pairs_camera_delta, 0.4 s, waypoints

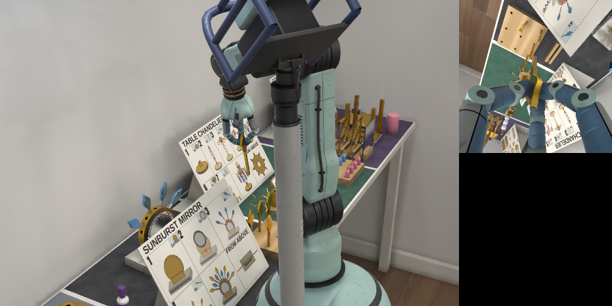R 36 -35 1838, 15 80 58, -85 -20 48, 2, tips 0 -12 145, 6 6 144, -5 6 143. Base. Camera 1153, -1 -90 -43

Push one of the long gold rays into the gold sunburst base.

position x=-105 y=-3 z=-65 rotation rx=+6.5 ry=+2.9 rz=-3.3 grip=+23 thumb thumb_x=+0 thumb_y=+28 thumb_z=-20 index index_x=-22 index_y=-22 index_z=-23 middle middle_x=+22 middle_y=-22 middle_z=-22
